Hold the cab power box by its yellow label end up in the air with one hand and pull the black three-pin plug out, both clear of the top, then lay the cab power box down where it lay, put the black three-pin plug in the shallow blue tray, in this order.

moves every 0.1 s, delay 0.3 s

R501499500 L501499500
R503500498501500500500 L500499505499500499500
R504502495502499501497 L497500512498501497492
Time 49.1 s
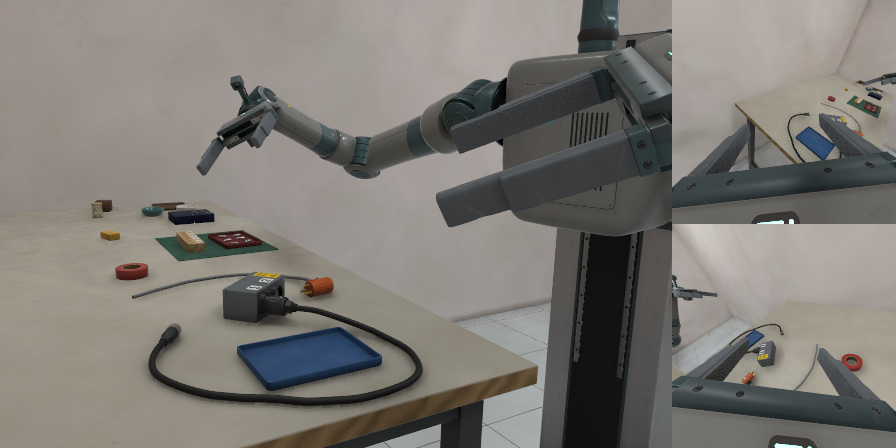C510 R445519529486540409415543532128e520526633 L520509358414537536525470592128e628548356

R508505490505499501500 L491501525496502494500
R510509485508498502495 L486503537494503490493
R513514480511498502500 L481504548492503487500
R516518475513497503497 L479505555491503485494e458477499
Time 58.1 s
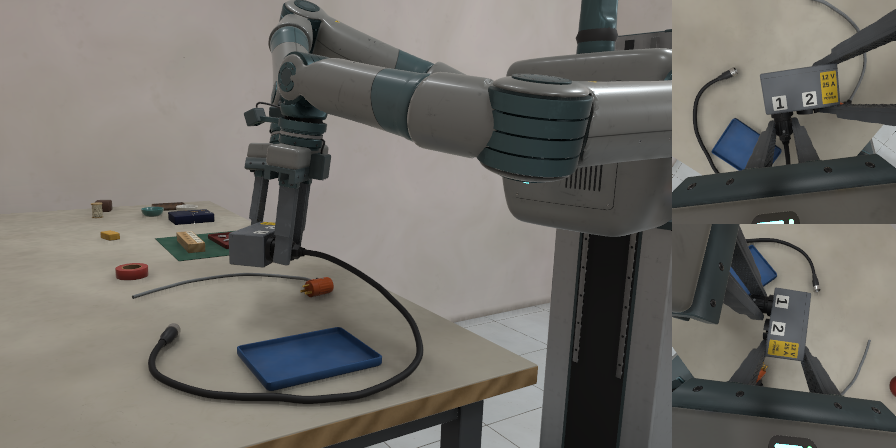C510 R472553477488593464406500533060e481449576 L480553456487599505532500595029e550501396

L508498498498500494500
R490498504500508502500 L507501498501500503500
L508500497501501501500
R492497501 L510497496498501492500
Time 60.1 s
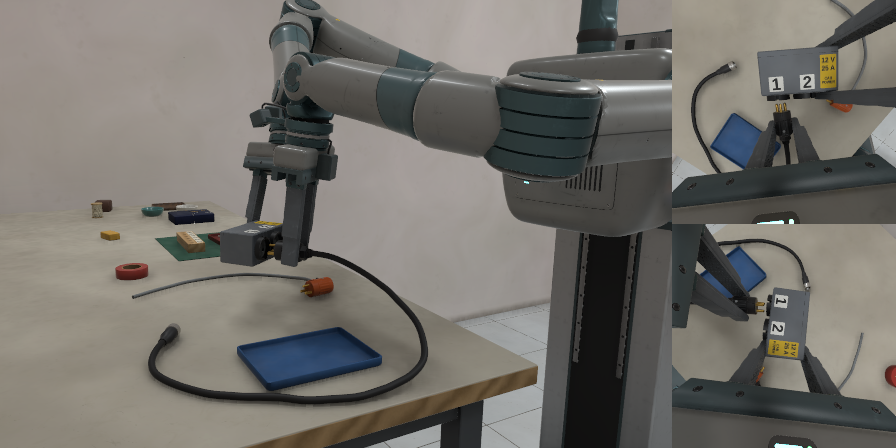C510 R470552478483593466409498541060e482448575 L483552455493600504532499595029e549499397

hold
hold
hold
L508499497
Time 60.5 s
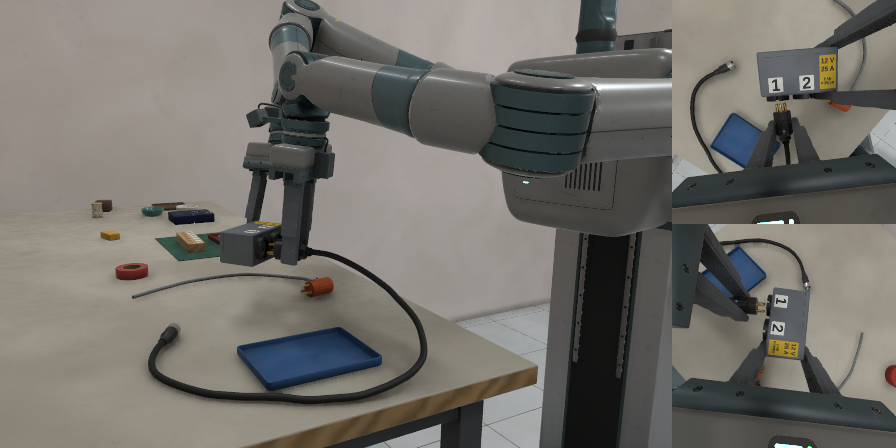C510 R470553478483593466409498541060e482448575 L483552455490599504532499595029e551499395

R501500499 L515499494
R501506500500499500500 L519499492
R501516500500498500500 L519499493
R500530502500496499500 L513499495
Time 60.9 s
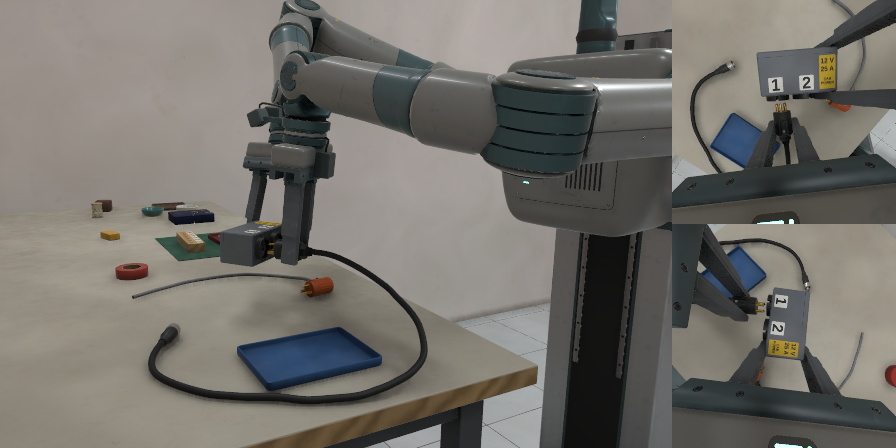C510 R469553479483593466409498541060e481448576 L484553455490599504532499595029e552500393

R499541502500495499500
R499544502500495499500 L503499499
R500539502
R501529501
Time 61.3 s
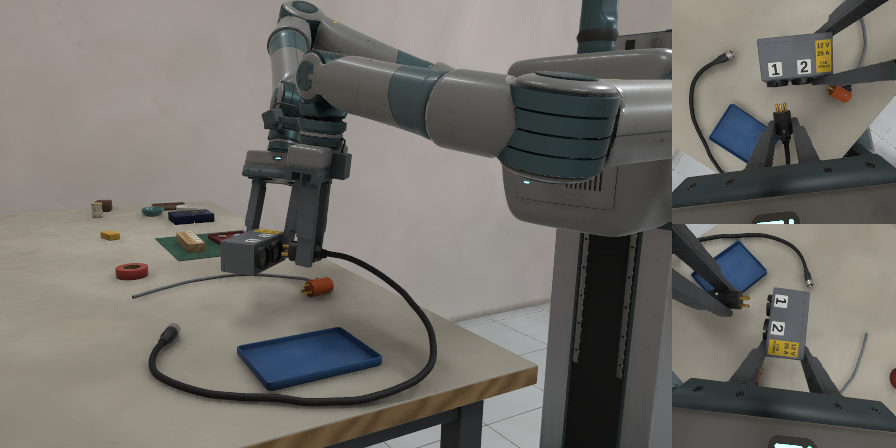C510 R469558478484593466408499539060e480451574 L489553452490599504532499595029e554500390

R502520500500499500522
L502498500
R501503500
hold
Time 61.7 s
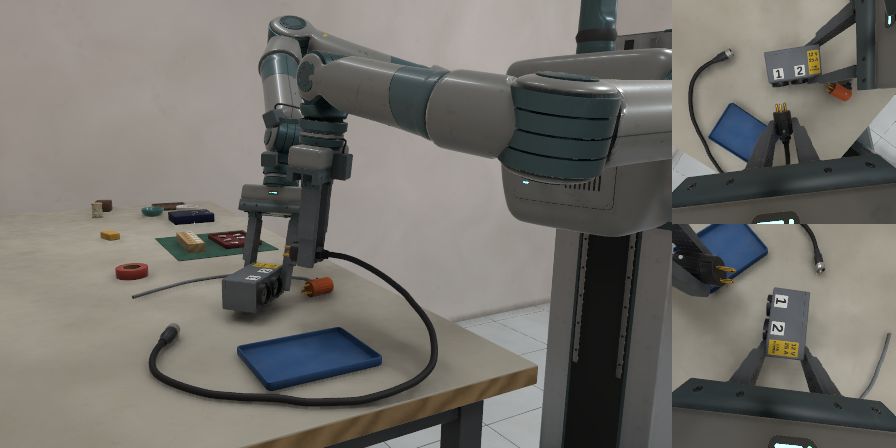C510 R469573479487593466406500535060e475460570 L489553452490599504532499595029e554500389

hold
hold
R503493502 L501502493499497500500
R504486505 L500506484499493500500
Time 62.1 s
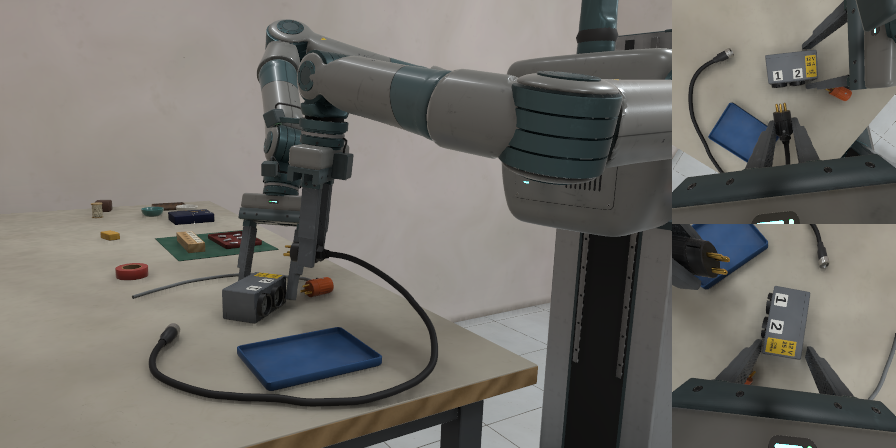C510 R469575479488593466406500534082e474461570 L489553452490599504532499595029e554500389

R505474509 L499513469500488501500
R506465513 L499518457500483501500
R509459517 L498523447500479502500
R511458521 L497525443500477502500
R516463527 L497527444500477502500
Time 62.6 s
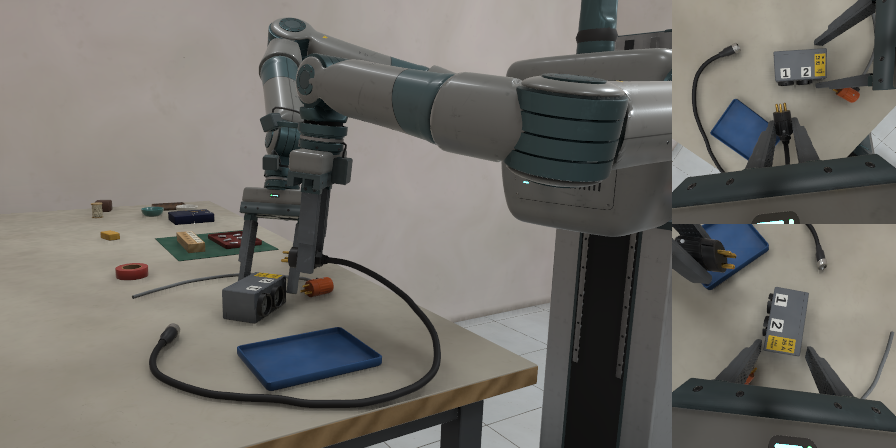C510 R469570481487593466406500534082e477457575 L488556446490599503524499597029e557503385

R519469532 L497528448499479502500
R522474534 L498528462499484502500
R522478533e520511544 L500528476499490501500
R518483527 L501523489
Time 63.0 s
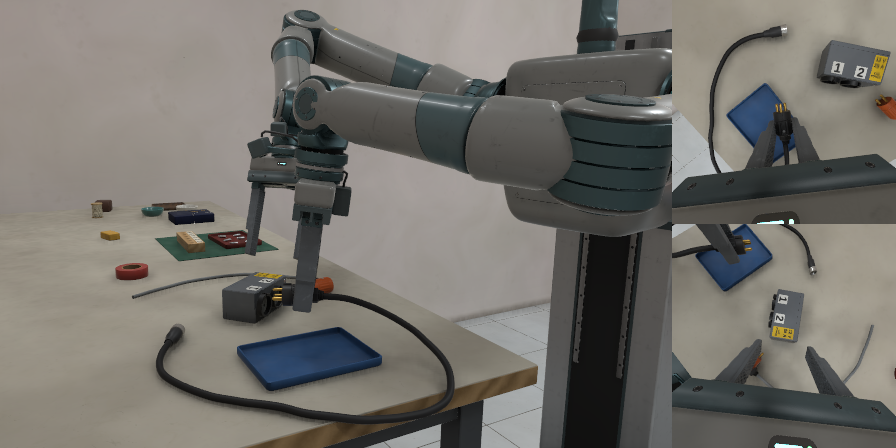C510 R473556489487593465406500534082e485453589 L487565427487599501497499600029e565508376

R513489520 L501518496
R507494511 L501510499
hold
R503498501
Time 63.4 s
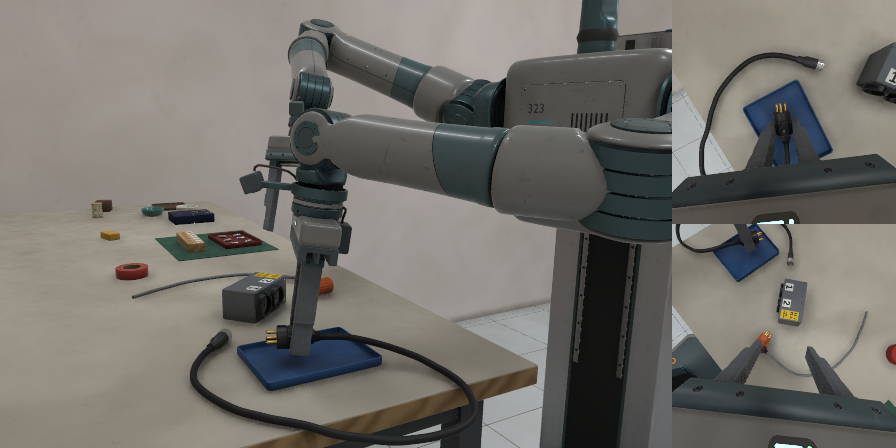C510 R480549499487593465406500534082e492457603 L486574419486599498485500599029e567513375

hold
hold
R501499500
hold
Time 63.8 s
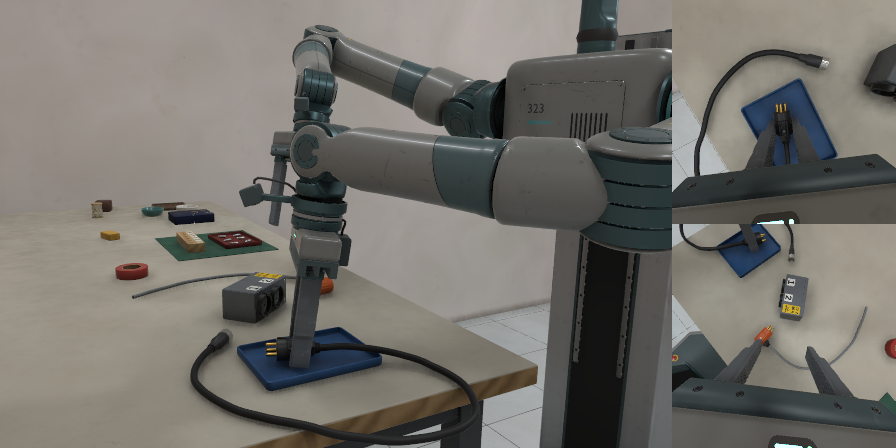C510 R481548501488593466406500534082e492457605 L486576418486599498485500599029e567514375

L501499500500500501516
hold
hold
L502499499500500500500
L502495499
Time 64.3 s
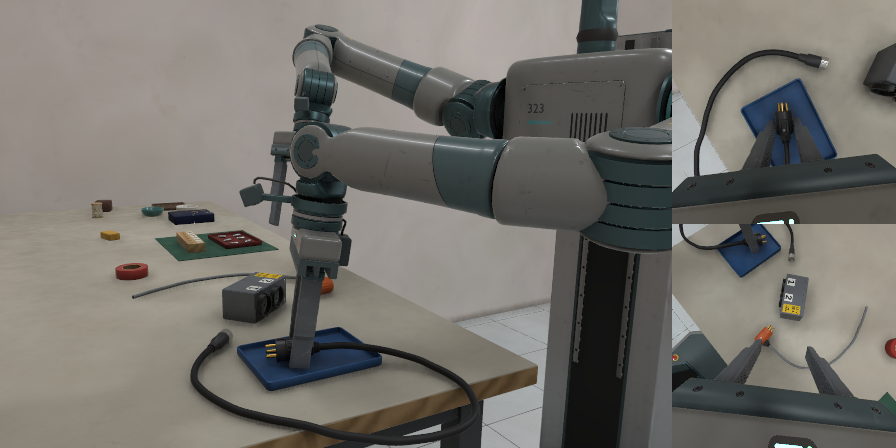C510 R481548501488593466406500534082e492457604 L486576419486599498485500599045e568514375

L503487499
L505473500
L507459501
L508448501
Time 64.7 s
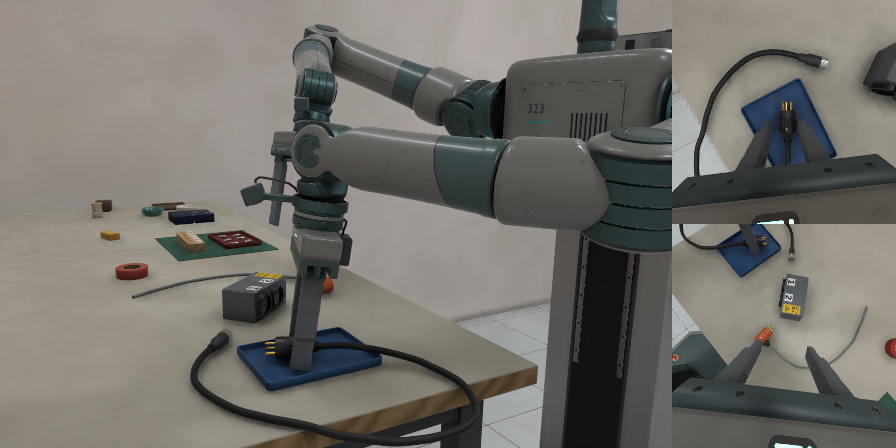C510 R481548501488593466406500534082e492457604 L486575418486599498486500599045e568513374

L509444501
L508449501
L507461501
L505475501
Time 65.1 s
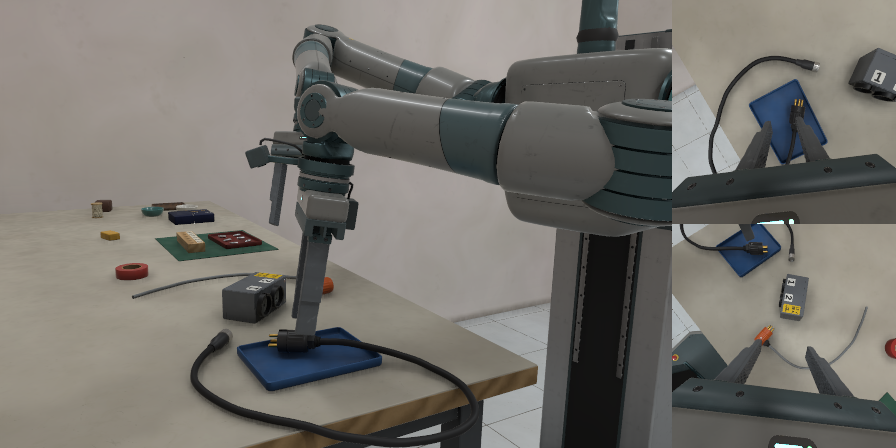C510 R481548501488593466406500534082e492457604 L488562419486599498485500599045e568507373

hold
hold
hold
hold
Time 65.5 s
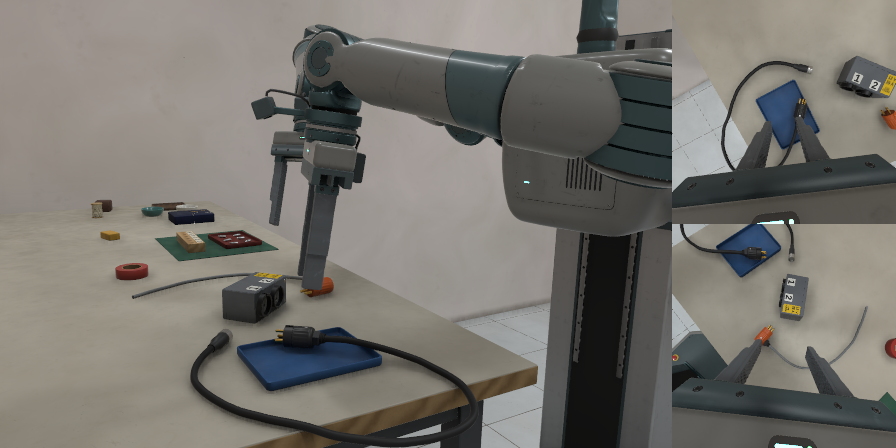C510 R481548501488593466406500534082e492457604 L490549419486599498485500599045e568499372

hold
hold
hold
hold
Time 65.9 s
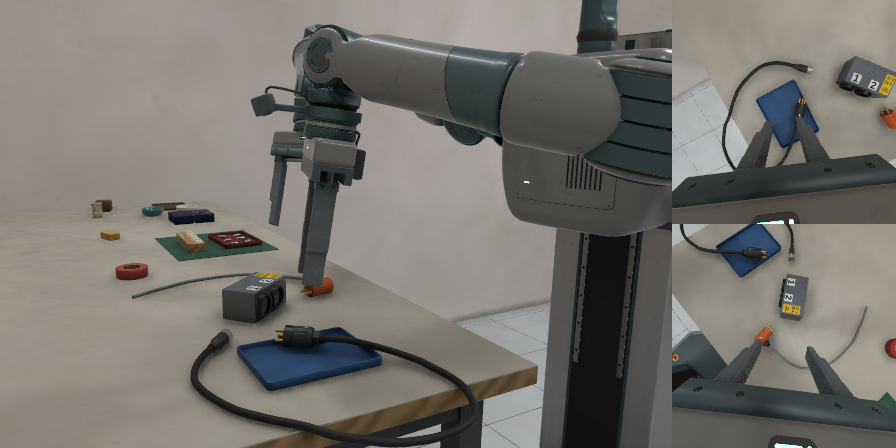C510 R481548501488593466406500534082e492457604 L490549419486599498485500599045e568499372

hold
hold
hold
hold
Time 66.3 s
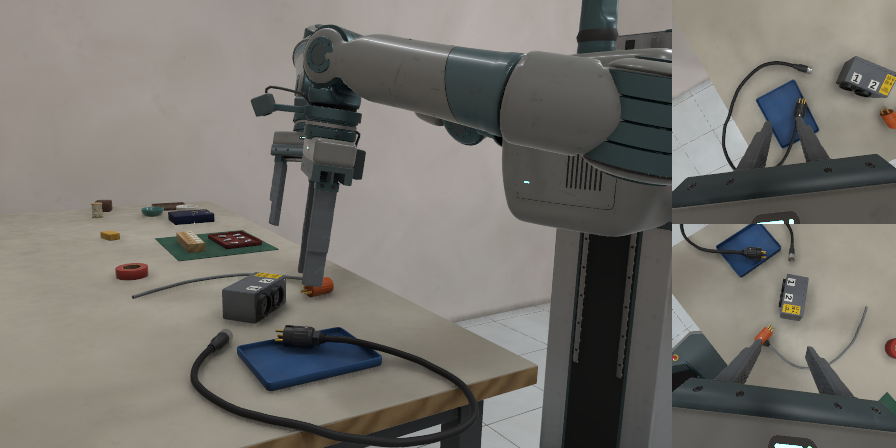C510 R481548501488593466406500534082e492457604 L490549419486599498485500599045e568499372

done
